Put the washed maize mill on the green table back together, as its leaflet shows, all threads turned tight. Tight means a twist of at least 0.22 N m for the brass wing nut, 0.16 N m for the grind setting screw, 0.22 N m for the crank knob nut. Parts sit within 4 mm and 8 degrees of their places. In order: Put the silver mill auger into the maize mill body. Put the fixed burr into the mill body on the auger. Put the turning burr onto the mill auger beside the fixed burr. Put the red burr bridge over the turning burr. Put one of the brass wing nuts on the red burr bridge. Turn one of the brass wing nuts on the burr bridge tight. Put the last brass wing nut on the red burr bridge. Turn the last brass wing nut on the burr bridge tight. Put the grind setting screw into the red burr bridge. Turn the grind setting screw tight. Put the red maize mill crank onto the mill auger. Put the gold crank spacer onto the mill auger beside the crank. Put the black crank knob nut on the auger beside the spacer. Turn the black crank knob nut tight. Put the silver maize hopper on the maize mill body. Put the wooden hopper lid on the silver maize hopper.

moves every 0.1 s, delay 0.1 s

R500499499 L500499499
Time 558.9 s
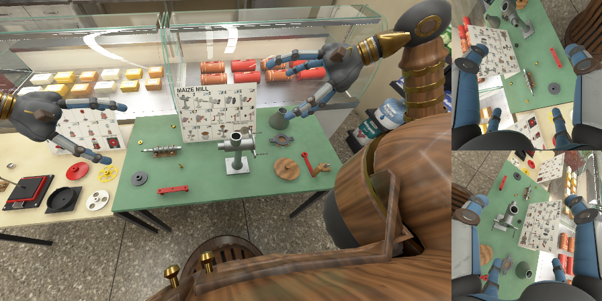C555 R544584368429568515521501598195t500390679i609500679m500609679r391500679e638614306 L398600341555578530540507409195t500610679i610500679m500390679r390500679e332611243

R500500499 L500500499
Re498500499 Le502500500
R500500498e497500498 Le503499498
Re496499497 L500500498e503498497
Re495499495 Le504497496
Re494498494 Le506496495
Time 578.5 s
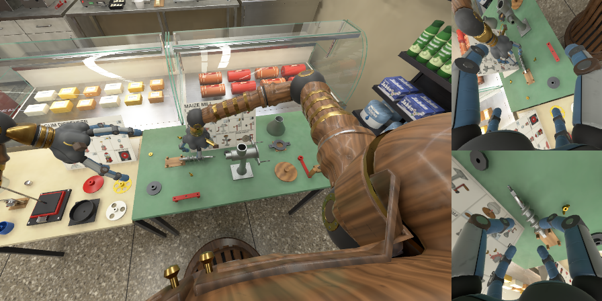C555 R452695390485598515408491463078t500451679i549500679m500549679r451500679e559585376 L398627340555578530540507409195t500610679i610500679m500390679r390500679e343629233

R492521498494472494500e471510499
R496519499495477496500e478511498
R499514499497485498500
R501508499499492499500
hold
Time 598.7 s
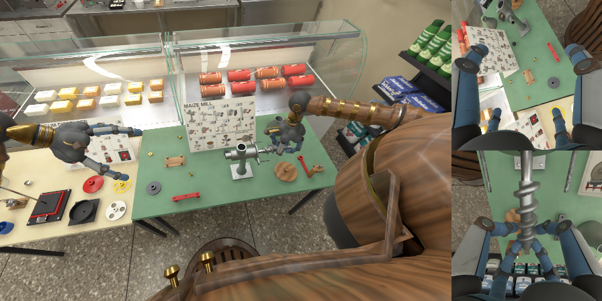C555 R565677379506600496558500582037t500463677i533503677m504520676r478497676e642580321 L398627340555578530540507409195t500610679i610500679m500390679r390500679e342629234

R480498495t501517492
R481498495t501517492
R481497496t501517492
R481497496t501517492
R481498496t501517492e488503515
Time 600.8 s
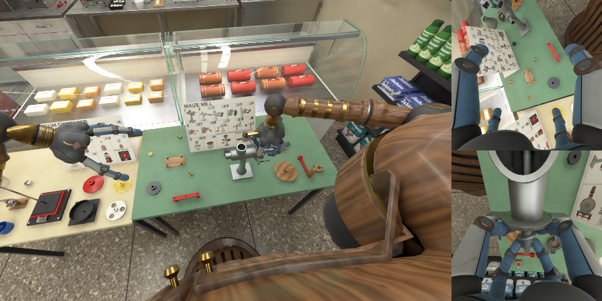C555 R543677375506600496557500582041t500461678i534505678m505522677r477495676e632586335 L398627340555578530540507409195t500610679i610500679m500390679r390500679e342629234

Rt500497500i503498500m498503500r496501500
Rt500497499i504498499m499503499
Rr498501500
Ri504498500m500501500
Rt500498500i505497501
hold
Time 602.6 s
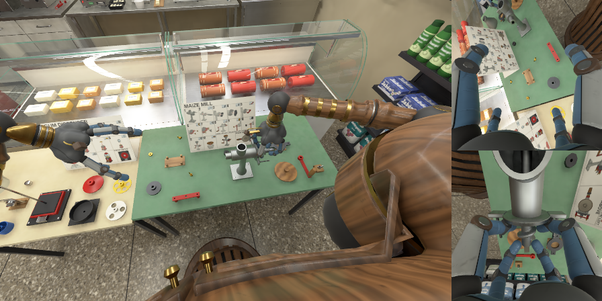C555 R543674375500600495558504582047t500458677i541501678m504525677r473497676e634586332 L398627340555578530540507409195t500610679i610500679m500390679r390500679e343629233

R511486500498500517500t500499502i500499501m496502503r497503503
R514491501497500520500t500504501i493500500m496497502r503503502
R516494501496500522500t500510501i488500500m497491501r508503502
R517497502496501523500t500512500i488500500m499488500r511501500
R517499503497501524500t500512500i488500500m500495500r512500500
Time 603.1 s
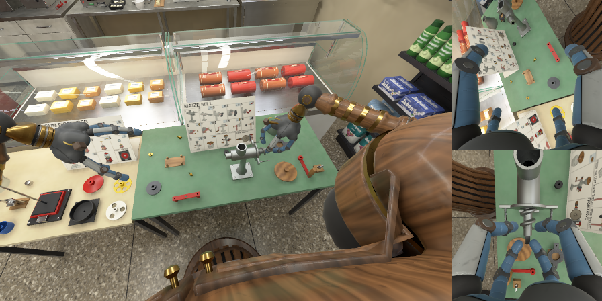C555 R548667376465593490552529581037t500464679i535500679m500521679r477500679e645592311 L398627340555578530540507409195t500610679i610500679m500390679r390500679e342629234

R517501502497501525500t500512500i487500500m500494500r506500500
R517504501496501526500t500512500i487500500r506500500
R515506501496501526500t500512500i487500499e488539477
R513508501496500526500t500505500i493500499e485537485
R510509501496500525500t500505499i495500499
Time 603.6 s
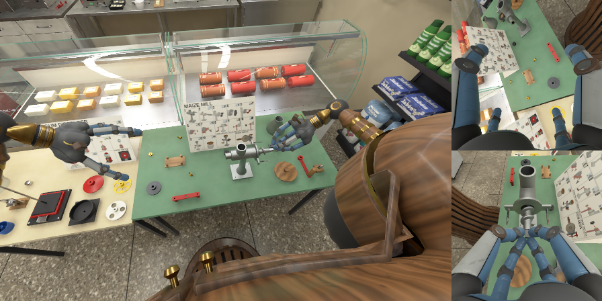C555 R556668377425564485532555577010t500483679i516500679m500513679r487500680e644613290 L398627341555578530540507409195t500610679i610500679m500390679r390500679e342629234

R508510500496501524500t500503498i494500497m500494497r506500497
R505511499496501523500t500501500i499500500m500500499r500500499
R502512499497500522500t500502499i495500498m500495497r505500497
R499512499497500520500t500509495i487500492m500486491r514501491
R499512498497500518500t500515491i478500485m500477485r523501485
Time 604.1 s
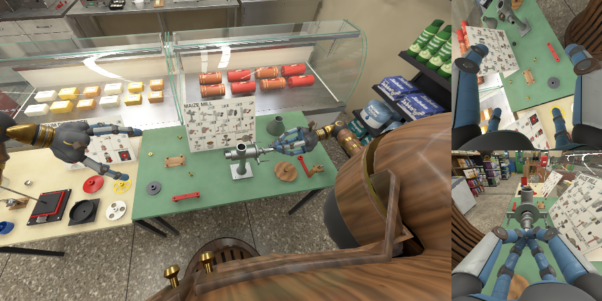C555 R559673378404524483504569573005t500486678i512500678m500511678r489499678e632632287 L398627341555578530540507409195t500610679i610500679m500390679r390500679e342629234

R499512498497500516500t500510494i484501490m500483489r517501489e481517512
R498511498498500513500t500503498i494501497m500493496r507501496
R494506498499500507500t500498500i501500500m500499499r501500499
R490501498t500499500m501499499
R487499497500499500500
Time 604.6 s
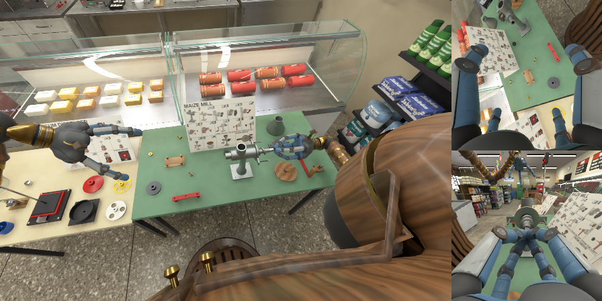C555 R557677377401500483488571570005t500486677i512499677m500511678r489499678e622642291 L398627340555578530540507409195t500610679i610500679m500390679r390500679e342629234

R485499496t500501500r502500499
R484499496i498500499m500497499r503500499
R483499496
R484500496
R485499496e498502498
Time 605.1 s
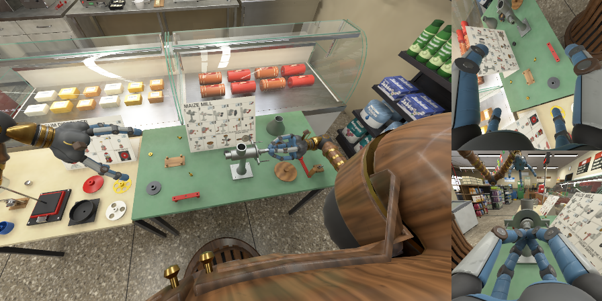C555 R549677376402500482488571570006t500486678i513499677m501511678r489499678e620644289 L398627340555578530540507409195t500610679i610500679m500390679r390500679e342629234

R486499496e498502498
R487499496i497501499r504501498e497503498
R492499497
R497499498m500496498
R499499499i497501499m499496499
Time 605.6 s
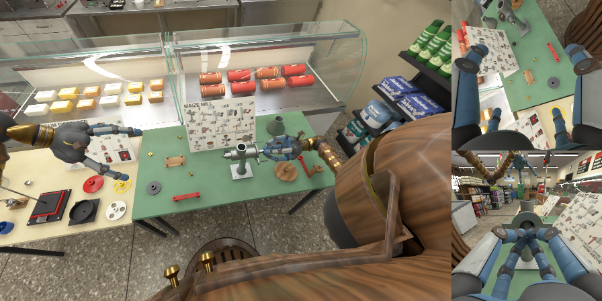C555 R544677375402500483488571570006t500486678i513499678m501511678r489499678e619646288 L398627340555578530540507409195t500610679i610500679m500390679r390500679e342629234

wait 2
R498499498m499496498
R496499498
R494499498
R494499498
R494499498
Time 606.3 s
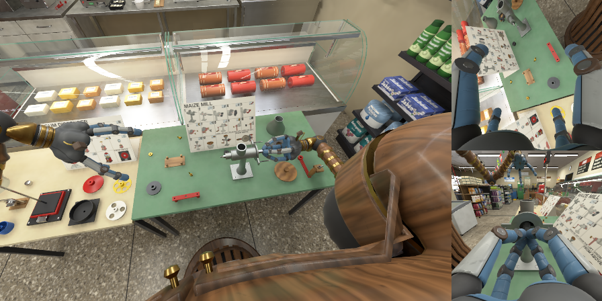C555 R542677375402500483488571570005t500486678i512499678m501511678r489499678e618646288 L398627340555578530540507409195t500610679i610500679m500390679r390500679e342629234

R494499497
R495499497
hold
R497499498
hold
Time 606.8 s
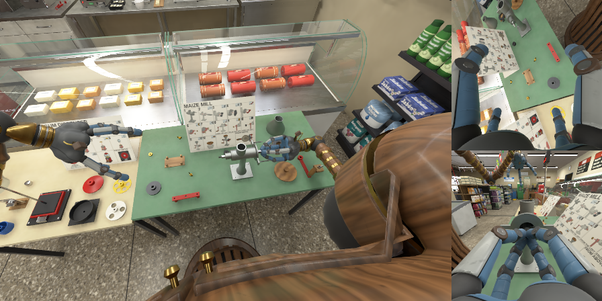C555 R540677375401500483488571570005t500486678i512499678m500511678r489499678e617647287 L398627340555578530540507409195t500610679i610500679m500390679r390500679e342629234

hold
R502499499t500497501i502501500m500501500r499501500
R507499500t500477504i525501504m500525504r475501505
R514499501t500450503i547501504m500551503r449501504
R521499502t500451500i558501500m500561500r440500500e506493506
R524499503i543500498e507491508
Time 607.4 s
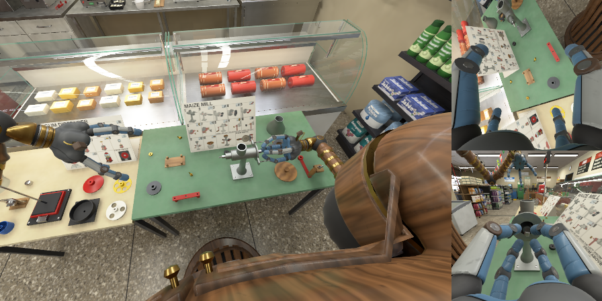C555 R544677375402500483488571570052t500461682i534500681m500533682r467500682e618646288 L398627341555578530540507409195t500610679i610500679m500390679r390500679e342629234

R522500503t500482497e506492508
R513500501
R504499500i503500499r497500499
hold
hold
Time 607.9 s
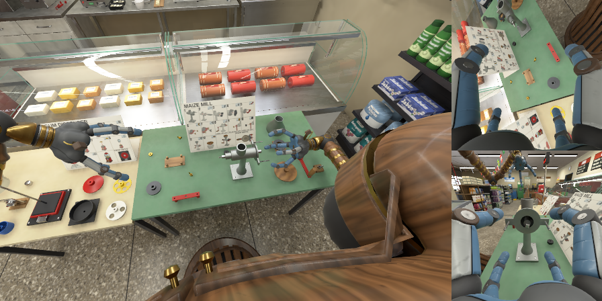C555 R553677377402500483488571570133t500423679i576500679m500577679r424500679e621643290 L398627340555578530540507409195t500610679i610500679m500390679r390500679e342629234

R503499499496500498500
R506500500492501495500
R508504503487501490500
R510510506481502485500
R511514511478504480500e521472514
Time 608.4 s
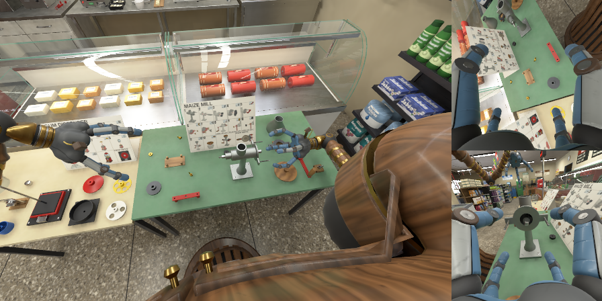C555 R555678378402506483494579560134t500423679i577500679m500577679r423500679e624640291 L398627341555578530540507409195t500610679i610500679m500390679r390500679e342629234

R512516515479505476500
R513516516482506474500
R513514517485508473500
R513510517488510474500
R512508517491511475500e518463513
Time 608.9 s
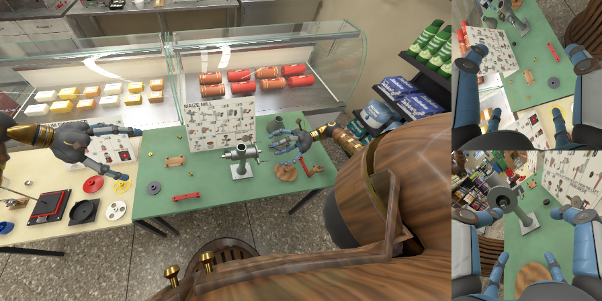C555 R562689386411542484538589525134t500423679i577500679m500577679r423500679e635623299 L398627340555578530540507409195t500610679i610500679m500390679r390500679e342629234

R512507515495513476500e518464507
R511506514499515477500e517466500
R511506513502517478500e515467499
R511505513503517479500
R511505515502517479500
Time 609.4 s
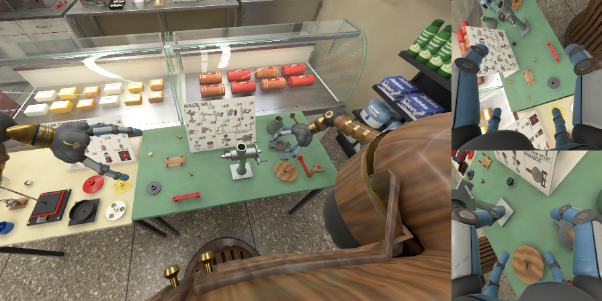C555 R569695396435576499576565502134t500423679i577500679m500577679r423500679e644604303 L398627340555578530540507409195t500610679i610500679m500390679r390500679e342629234

R512506517501518479500
R513507519499518479500
R515507522497518479500
R517508525494518480500
R518510525491518482500e472484553
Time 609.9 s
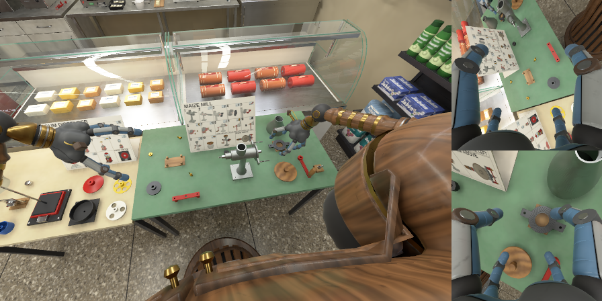C555 R578700407472595513591531472134t500423679i577500679m500577679r423500679e644585317 L398627341555578530540507409195t500610679i610500679m500390679r390500679e342629234

R516512522490516485500
R513512517491513489500
R508510510493510493500
R504508504496507495500
R501504500
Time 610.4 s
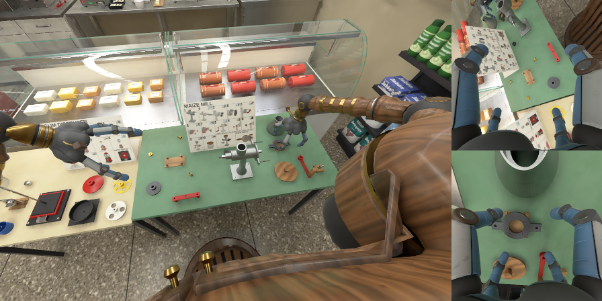C555 R587706417497600501583503445134t500423679i577500679m500577679r423500679e631582337 L398627340555578530540507409195t500610679i610500679m500390679r390500679e342629233

hold
hold
R503504499
R506510500
R505513500
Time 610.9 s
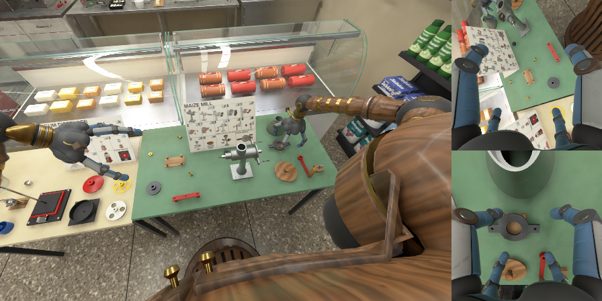C555 R588709418500600500582500443134t500423679i577500679m500577679r423500679e629584339 L398627340555578530540507409195t500610679i610500679m500390679r390500679e342629234

R501514499e493509505
R499513498
R500511499
R500508499
R499506499t500503500i497500500m500498499r503500500
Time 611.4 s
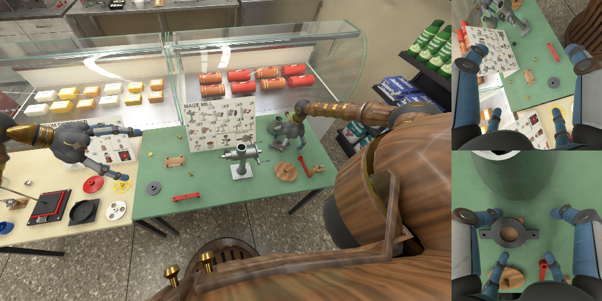C555 R589717418500600500582500443134t500423679i577500679m500577679r423500679e627589339 L398627340555578530540507409195t500610679i610500679m500390679r390500679e342629233

R499504499t500505500i495500500m500496499r505500500
R499503499t500505500i495500500m500495500r505500500
Rt500505500i495500500m500495500r505500500
R498499498t500505500i495500500m500495500r505500500
R498498498t500505500i495500500m500495500r505500500
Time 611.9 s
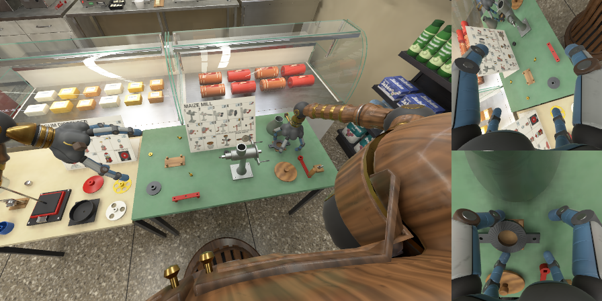C555 R589719418500600500582500443124t500429679i572500679m500572679r428500679e626591340 L398627340555578530540507409195t500610679i610500679m500390679r390500679e342629233

R498498499t500505500i495500500m500495500r505500500
R498499499t500499500i495500500m500495500r505500500
R498499498t500499500i495500500m500495500r501500500
R497498498i495500500m500495500r499500500
Ri495500500m500495500
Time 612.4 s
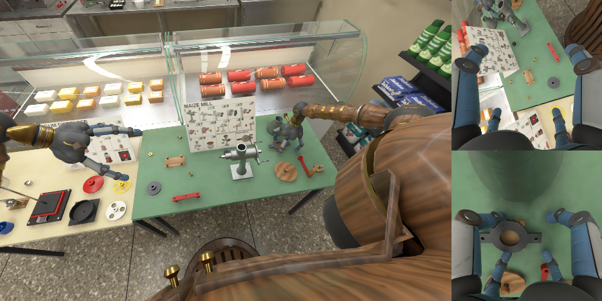C555 R588719418500600500582500443113t500432679i564500679m500565679r434500679e626591340 L398627340555578530540507409195t500610679i610500679m500390679r390500679e342629233

Ri495500500m500495500
Ri495500500m500495500
R499499499i495500500m500495500
Ri495500500m500495500
Ri495500500m500495500
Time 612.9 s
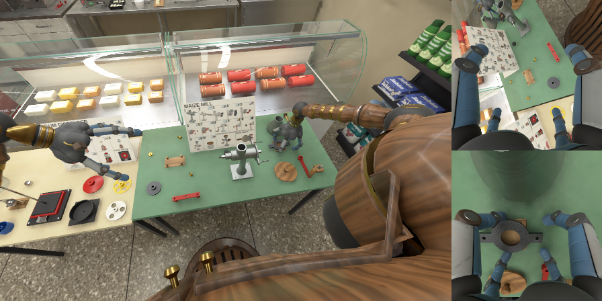C555 R587719418500600500582500443106t500431679i557500679m500558679r432500679e626591340 L398627340555578530540507409195t500610679i610500679m500390679r390500679e342629233

R500499499i495500500m500495500
Ri495500500m500495500
Ri495500500m500495500
Ri495500500m500495500
Ri495500500m500495500
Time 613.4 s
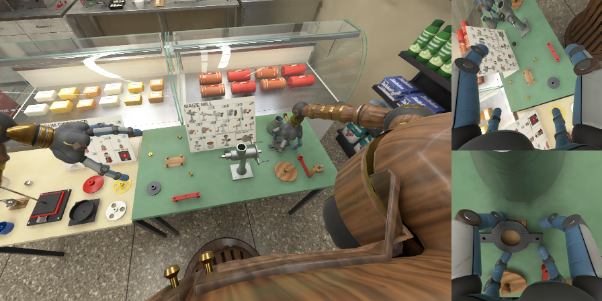C555 R587719418500600500582500443099t500431679i550500679m500550679r432500679e626591340 L398627340555578530540507409195t500610679i610500679m500390679r390500679e342629233

Ri495500500m500495500
Ri495500500m500495500
Ri495500500m500495500
Ri495500500m500495500
Ri495500500m500495500
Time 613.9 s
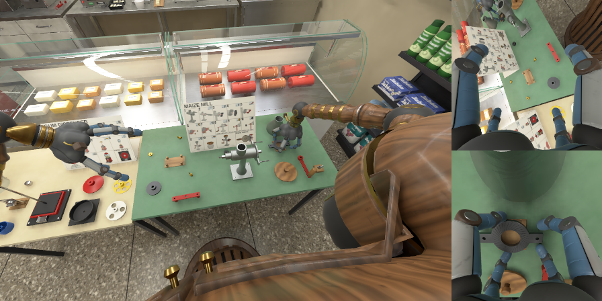C555 R587719418500600500582500443092t500431679i542500679m500543679r432500679e626591340 L398627340555578530540507409195t500610679i610500679m500390679r390500679e342629233

Ri495500500m500495500
Ri495500500m500495500
Ri495500500m500495500
Ri495500500m500495500
Ri495500500m500495500
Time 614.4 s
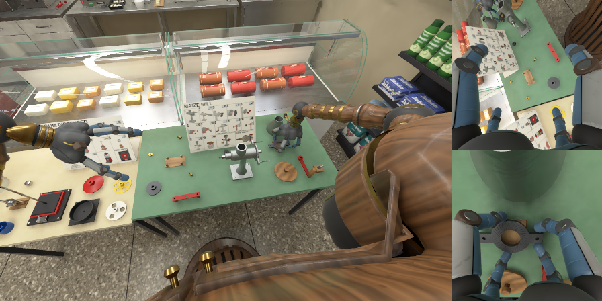C555 R587719418500600500582500443084t500431679i535500679m500535679r432500679e626591340 L398627340555578530540507409195t500610679i610500679m500390679r390500679e342629233

Ri495500500m500495500
Ri495500500m500495500
Ri495500500m500495500
Ri498500500m500499500
Rt500511499i485500493m500485493r516500498
Rt500523496i472501483m500471483r532500493
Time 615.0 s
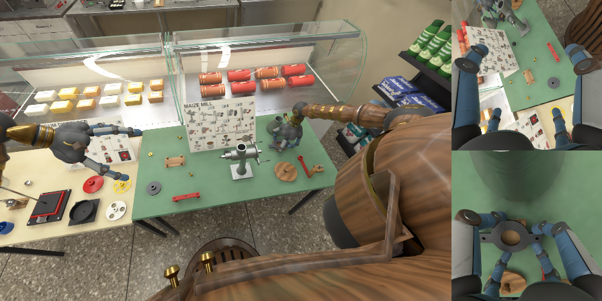C555 R587719418500600500582500443078t500431679i528499680m500529680r432500679e626591340 L398627340555578530540507409195t500610679i610500679m500390679r390500679e342629233

Rt500530492i462501474m501462474r543500486
R500496499i466504477m504468478r540496487
R500491498501499500500i471509481m507472482r537491488
R497485496503495503500i472511482r537489488
R493482492507490508500r537488488e518493482
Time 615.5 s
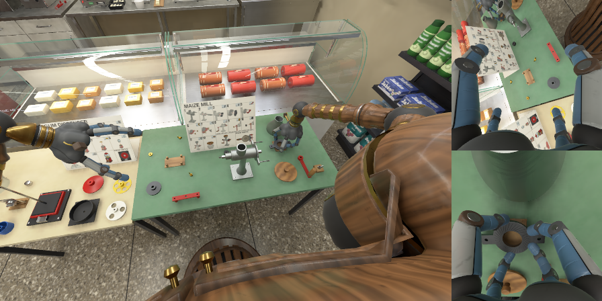C555 R587718418500600500582500443062t500439678i521493675m496521675r440506678e627590339 L398627340555578530540507409195t500610679i610500679m500390679r390500679e342629233

R490480487510487513500i471512481m508472482r537487487
R487480483511484517500
R485481482509483520500i471514481m509472482r537485487
R484483483507483522500
R485485485504484523500i472515481m510472482r538483487
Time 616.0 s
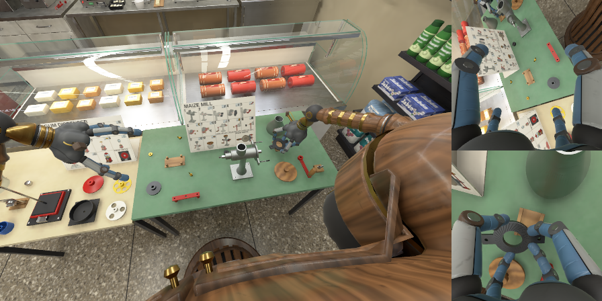C555 R580708412474596513590529468062t500439678i521494675m496521675r440506678e640591321 L398627340555578530540507409195t500610679i610500679m500390679r390500679e342629234

R487487487501484523500
R488488488500483523500i472516481m511472482r538482486
R487488489498483523500
R487488489498483522500i472517481r538481486
R487488488499483523500i472518481m512472482r538480486
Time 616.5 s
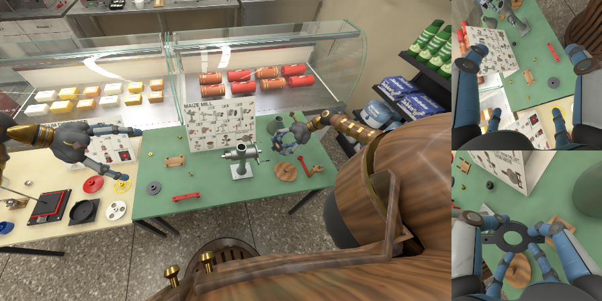C555 R572701405435576500576565496062t500439678i521495675m496521675r440505678e639609309 L398627340555578530540507409195t500610679i610500679m500390679r390500679e342629234

R485487486502485524500e479526511
R483485484507488525500i472519481m513472482r538478486e482527502
R482482481511490526500e483530494
R481480479515491527500e482532490
R479478479519492527500i472520480m514472482r538477485e481532487
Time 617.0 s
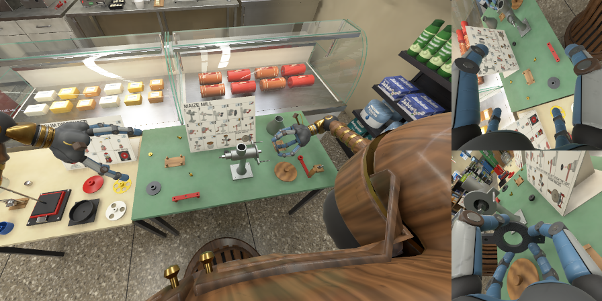C555 R563692396410541485538590521063t500439678i521495676m496522676r440505678e630624310 L398627340555578530540507409195t500610679i610500679m500390679r390500679e342629233

R477476479522493526500e480532484
R476476481524495523500i472521480m515472482r538476485e480529484
R477479484524497519500e482525486
R480485488519498514500t500525493i472522481m516472482
R485492493512499508500
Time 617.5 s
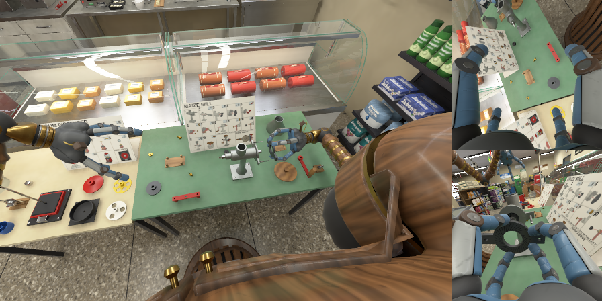C555 R551679386402505483494579561063t500440678i521496676m496522676r440504678e620640300 L398627340555578530540507409195t500610679i610500679m500390679r390500679e342629234

R491496497506500504500
hold
Ri471522479m517472481r537476485
hold
Ri472522480m518472481
